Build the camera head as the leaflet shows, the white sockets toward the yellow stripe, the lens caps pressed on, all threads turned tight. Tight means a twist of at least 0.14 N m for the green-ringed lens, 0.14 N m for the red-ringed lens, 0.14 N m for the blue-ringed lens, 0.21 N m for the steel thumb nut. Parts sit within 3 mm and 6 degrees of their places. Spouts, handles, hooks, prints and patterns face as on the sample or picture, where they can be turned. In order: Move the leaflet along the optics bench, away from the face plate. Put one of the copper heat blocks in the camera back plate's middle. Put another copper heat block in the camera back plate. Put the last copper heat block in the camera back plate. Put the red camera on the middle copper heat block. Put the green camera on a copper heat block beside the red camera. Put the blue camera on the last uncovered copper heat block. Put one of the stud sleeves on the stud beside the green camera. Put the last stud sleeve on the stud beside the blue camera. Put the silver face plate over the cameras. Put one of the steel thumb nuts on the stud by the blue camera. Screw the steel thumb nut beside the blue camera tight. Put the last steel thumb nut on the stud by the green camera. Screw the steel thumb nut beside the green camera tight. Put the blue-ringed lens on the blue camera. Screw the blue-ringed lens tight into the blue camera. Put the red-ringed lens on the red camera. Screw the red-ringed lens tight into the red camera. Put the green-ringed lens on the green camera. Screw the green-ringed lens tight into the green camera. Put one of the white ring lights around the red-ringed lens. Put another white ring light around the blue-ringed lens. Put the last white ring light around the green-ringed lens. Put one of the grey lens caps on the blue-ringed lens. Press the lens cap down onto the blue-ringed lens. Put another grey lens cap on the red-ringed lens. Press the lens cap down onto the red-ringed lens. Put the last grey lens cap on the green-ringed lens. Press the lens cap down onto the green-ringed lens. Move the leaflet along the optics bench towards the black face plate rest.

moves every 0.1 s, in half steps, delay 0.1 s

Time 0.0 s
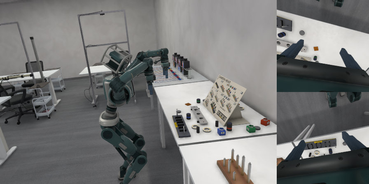C519 R507627591499600500494500600110e455591540 L545621670501600500494500600110e498579727

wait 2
R501500496500504500500
R504498489502508498500
R506496485504514497500
R509496478506520497500e485508494
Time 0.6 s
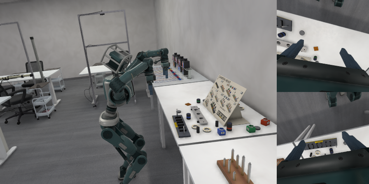C519 R507627589500600501497499600110e455592539 L545621670501600500495500600110e498579727

R509494470505524495500e481510493
R510494464507530495500e480518489
R511496460510534496500e482522487
R513498455510538496500e482526487
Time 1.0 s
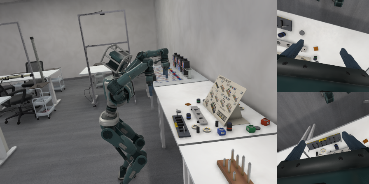C519 R509625583504600505516494599110e451595537 L545621670501600500495500600110e498579727

R514500449512542496500e481532485
R513504445514544498500e481536485
R515508443514546500500e483538485
R515514443514548500500e487540486
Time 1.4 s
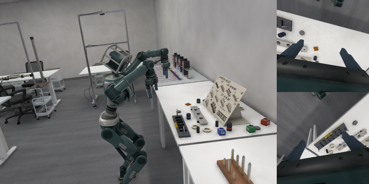C519 R512626572509599513545485588110e447602534 L545621670501600500495500600110e498579727

R517518442516550501500e489544486
R517522444517550505500e496546487
R520528448517550507500e504544489
R523534454518548509500e511546490
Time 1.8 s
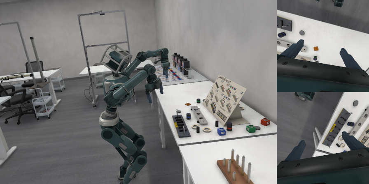C519 R516629560513597521575476562110e445612530 L545621670501600500495500600110e498579727

R523538458516548511500e515548491
R526540463514546514500e521546492
R532540470513544514500e530540495
R534540476511542516500e534532496
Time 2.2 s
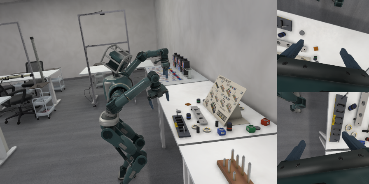C519 R523638550514595529595479523110e450624528 L545621670501600500495500600110e498579727

R535538482509540519500e539530502
R538534487505538517500e541524503
R539532491503536518500e546520507
R537524494499536518500e542506507 Le500498502
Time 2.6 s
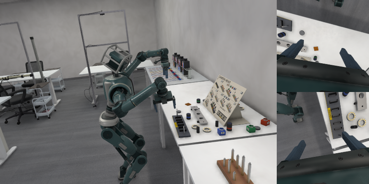C519 R531646546510595531599492492110e460630529 L545621670501600500495500600110e498579727

R537518494495534517500e540496508 Le500504500
R539512493493538517500e545492513
R539508493490538516500e543488513
R533502492488532514500e537482512 Le500498502
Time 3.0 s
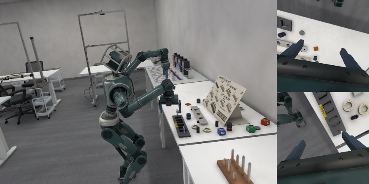C519 R539650545505597525594504467110e469629531 L545621670501600500495500600110e498579727

R527496491488528512500e531480513
R523490490485528509500e528480511
R520488488485526507500e522480510
R518488487487524506500e522478510
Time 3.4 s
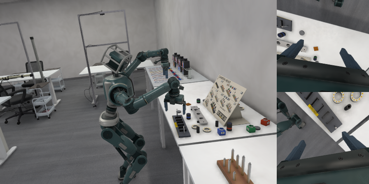C519 R545649543502599514584506446110e475624534 L545621670500600500494500600110e498580727

R514486487488522504500e513478508
R510486488488520502500e511480506
R508486488488518502500e509484507
R507488491492514501500e511486506
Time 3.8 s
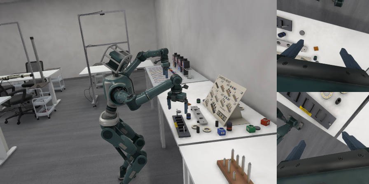C519 R548646541501600506575503434110e478621535 L545621670501600500495500600110e498579727

R505490493494510501500e507488505
R503494495496506501500e505492503
R502496498498504500500
hold
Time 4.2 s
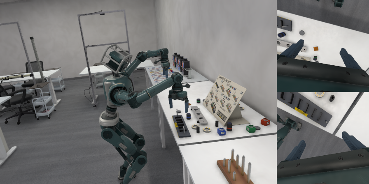C519 R549643539500600500568500427110e479618536 L545621670501600500495500600110e498579727

hold
hold
B502501495
B507502485
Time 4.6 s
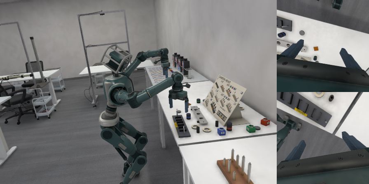C519 R549643539500600500568500427110e479618536 L545621670501600500495500600110e498579727

B513504472
B519505461
B524506450
B528507441
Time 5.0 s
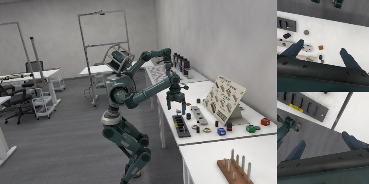C519 R541643528500600500559500419110e472618534 L553621659501600500506500600110e513579721

B531508434
B534509429
B535509426
B536509425
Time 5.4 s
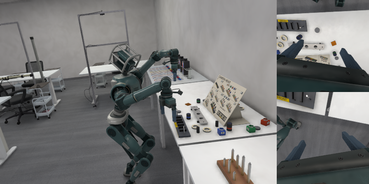C519 R527643514500600500543500410110e462618532 L563621640500600500525500597110e532579711

B535509427
B533508430
B531507435
B528507442
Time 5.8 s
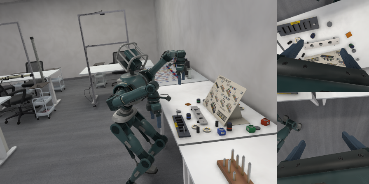C519 R507643500500600500522500402110e447618533 L571621615500600500546500589110e556579691

B523506451
B518505461
B512504473
R498500500 B507502485
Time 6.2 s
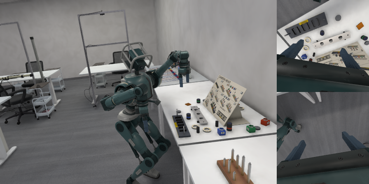C519 R493643494500600500508500400110e437618535 L572621599500600500558500581110e570579674

hold
hold
hold
hold
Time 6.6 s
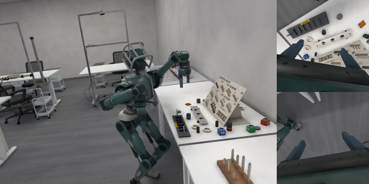C519 R491643493500600500506500400110e435618536 L572621597500600500559500581110e572579671

hold
L508478513492486501460
L521458531484468503460
L536454555479456506460
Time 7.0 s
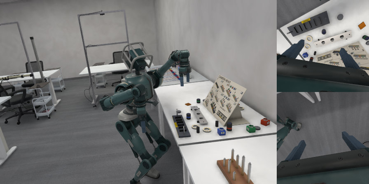C519 R491644493500600500506500400110e435618536 L573617599500600495553504585102e572579673

L548462571475450506460
L554472580473448511460e523498626
L556480582472448515460e519508627
L556484582472448517464e516522621
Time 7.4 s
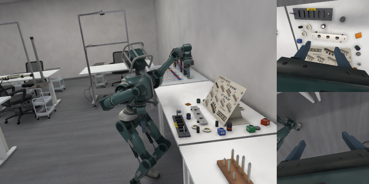C519 R491643493500600500506500400110e436618536 L584610615499597475517524596066e578576697

L559488583475450518500e511534616
L561494583475452522500e508544608
L560496581476452524500e505550601
L560498581474452527500e499556593
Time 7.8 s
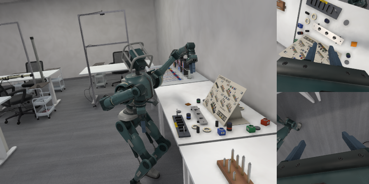C519 R491643493500600500506500400110e436618536 L597608633497589455475543587035e581583723

L562500581474454529500
L562504579475456531500
L564506578475458535500e500576561
L566510576476460537500e496570551
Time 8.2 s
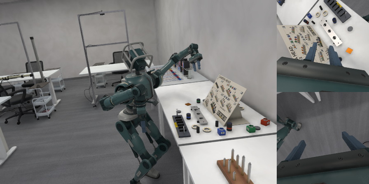C519 R491643493500600500506500400110e436618536 L611608651497577437437548562035e580597742

L568516576476462539500
L567518574476464539500
L568526570475466543500
L571534563475468545500
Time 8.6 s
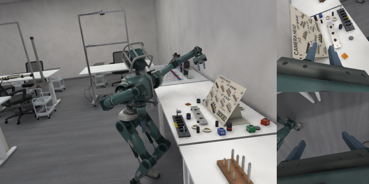C519 R491643493500600500506500400110e436618536 L628612670495560420409530528035e579615754

L574540556475470545500
L572552543475472547500
L569564525476474549500
L560574498476478549500
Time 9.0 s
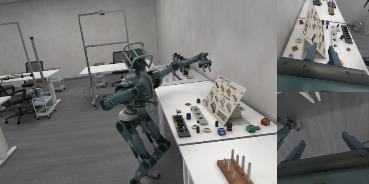C519 R491643493500600500506500400110e436618536 L642622679494544410400501507035e579620755

L548580472476480549500
L533574454478482548500
L520564450481486544500
L511544458485492533500
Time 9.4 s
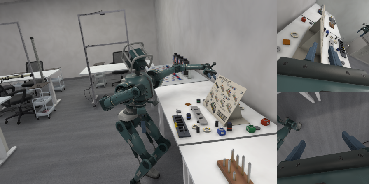C519 R491643493500600500506500400110e436618536 L652638672494525403407464496035e583623750

L505526471489496520500
L501514482494496511500
L500508490497498507500
L499502496
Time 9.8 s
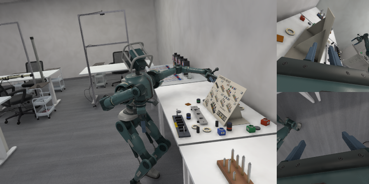C519 R491643493500600500506500400110e436618536 L653644666495518402413450496035e586625747

hold
hold
hold
L502504477
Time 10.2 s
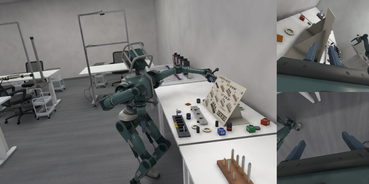C519 R491643493500600500506500400110e436618536 L653644666495517402413450496035e586625747

L505508455500502500500
L503510443
L501510443
L496510442
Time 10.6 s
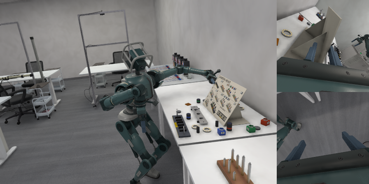C519 R491643493500600500506500400110e436618536 L653646654493517402413450497035e590625741

L497510446500500500500e514494473
L497508456e512490476
L497504470e508494485
L499502482e505500491
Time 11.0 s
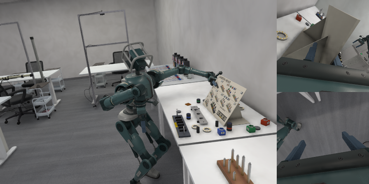C519 R491643493500600500506500400110e436618536 L653648645493517402413450497035e592624736

L500502488
hold
L500500500
L500500502500500500465
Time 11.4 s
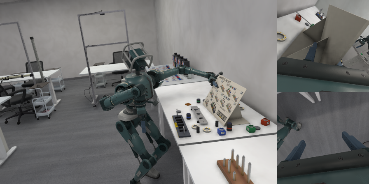C519 R491643493500600500506500400110e436618536 L653648643493517402413450497035e593624735

hold
hold
L500502500
hold
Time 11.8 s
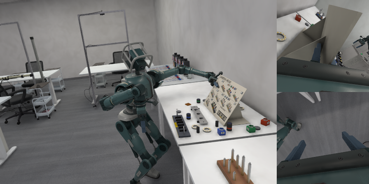C519 R491643493500600500506500400110e436618536 L652648643493517402413450497004e593624735

hold
hold
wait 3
L500480500
L500454500498500500500
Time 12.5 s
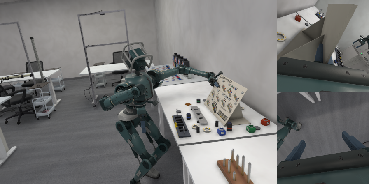C519 R491643493500600500506500400110e436618536 L652648643493517402413450497003e593624735

L500432500
L500426500490500500500
L502428500
L500430500492500501500
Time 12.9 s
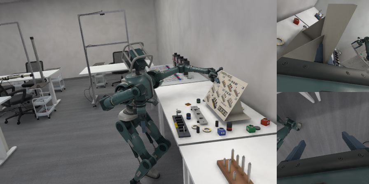C519 R491643493500600500506500400110e436618536 L653634643493516402413450498003e592619736

L490430502492504499500
L481436505492508499500
L456458514494518499500e495486509
L431480522496530501500
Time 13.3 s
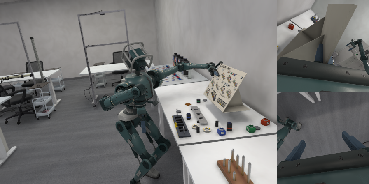C519 R491643493500600500506500400110e436618536 L650620644488514402413450503003e591616737

L419494526496536501500
L419500526496536501500
L417500526496536501500
L418500528496536501500
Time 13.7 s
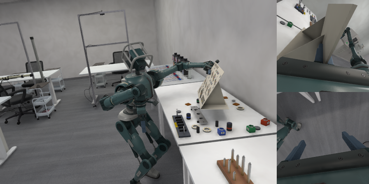C519 R491643493500600500506500400110e436618536 L632619650462513409418450527003e589617741

L419500528496536501500
L425500527496534501500e494502511
L442500520498526500500e491494510
L460498515498516502500e497500507
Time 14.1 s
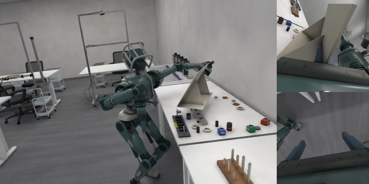C519 R491643493500600500506500400110e436618536 L615620656439513422428450548003e587617743

L475498510496510503500
L487498506496506503500
hold
L498500498
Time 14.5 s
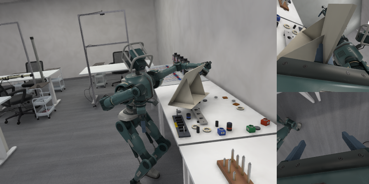C519 R491643493500600500506500400110e436618536 L610620658434513426431450553003e587617744

hold
L500498500
hold
hold
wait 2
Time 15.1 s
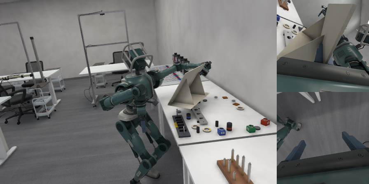C519 R491643493500600500506500400110e436618536 L610620658434513426431450553003e587618744

hold
B499501502
B497504508
B495509517
B493515526
L501498504 B491520535
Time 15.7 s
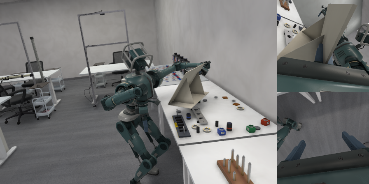C519 R496644496500600500509500400110e439618537 L610620663435513425430450551003e585617749

B488524542
L498498502496500503500 B485527548
B484529554
B483531558
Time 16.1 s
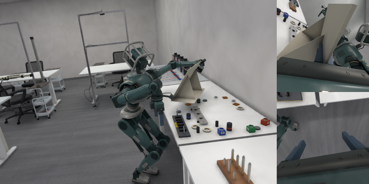C519 R518643510500600500521500402110e457618544 L611620691445513417424450542003e575618773

B482533561
B481535563
B480535564
B481534563
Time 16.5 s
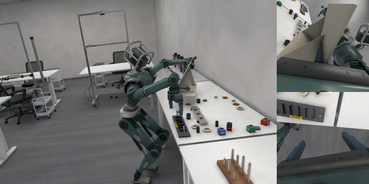C519 R548643537500600500539500408110e481618559 L605620732462513408418450527003e554618806

B482533561
L500496498 B483532558
B484530554
B486527549
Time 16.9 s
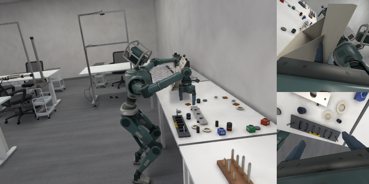C519 R572643570500600500556500417110e502618578 L591620772480513403414450511003e527618834

B488523542
B490518534
B492514526
B495510518
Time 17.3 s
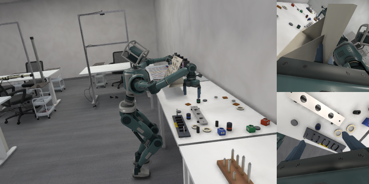C519 R585643595500600500566500425110e515618594 L577620798493513401413450500003e506618851

B498505509
hold
hold
L500498498
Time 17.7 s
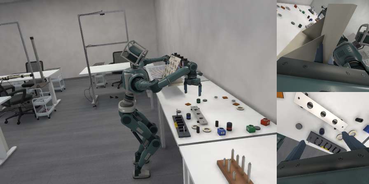C519 R588643601500600500569500427110e518618598 L573620803496513401413450497003e500618855

hold
hold
hold
L497516492498502500500
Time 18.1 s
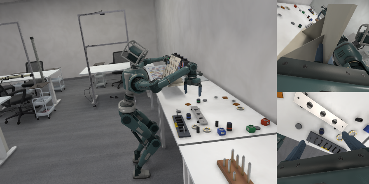C519 R588643601500600500569500427110e518618598 L573620803496513401413450497003e500618855

L496536487
L498548490500502500500
L498554498
L498558500500500502500
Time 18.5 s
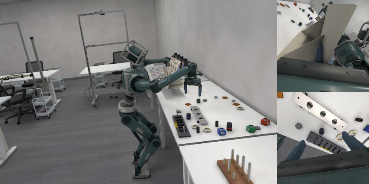C519 R588643601500600500569500427110e518618598 L572628801495514401413450497003e500620855

L500560500500500502500
L500556500500500500500
L500552500500500500500e506506499
L498542500
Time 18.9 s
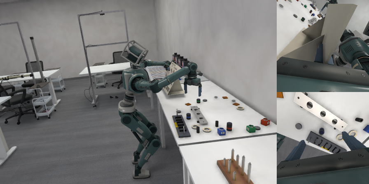C519 R588643601500600500569500427110e518618598 L573642802495516401413450496003e501623855

L498528500
L500516500498500500500
L500508500
hold
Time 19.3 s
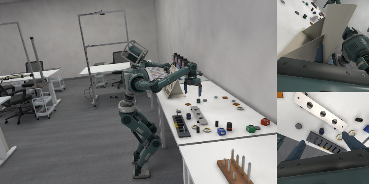C519 R588643601500600500569500427110e518618598 L572647802495517402414450496003e501623855

hold
hold
L500500500500500500532
hold
